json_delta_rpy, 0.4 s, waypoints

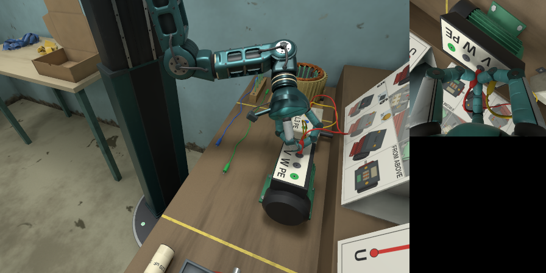R 448 134 935, 53 -6 -85, -31 92 -26, 7, tips 0 -14 136, 7 4 133, -12 7 136. Base. Camera 627 -317 1355, -59 47 -65, 65 76 -5

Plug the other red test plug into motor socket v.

{"arm": {"position": {"x": -1.3, "y": 0.1, "z": -3.4}, "rotation": {"roll": 1.0, "pitch": 9.0, "yaw": 0.1}, "grip": 0.00, "thumb": {"thumb_x": 0.0, "thumb_y": 12.6, "thumb_z": -7.9}, "index": {"index_x": -10.7, "index_y": -6.1, "index_z": -8.2}, "middle": {"middle_x": 16.5, "middle_y": -9.5, "middle_z": -12.5}}}
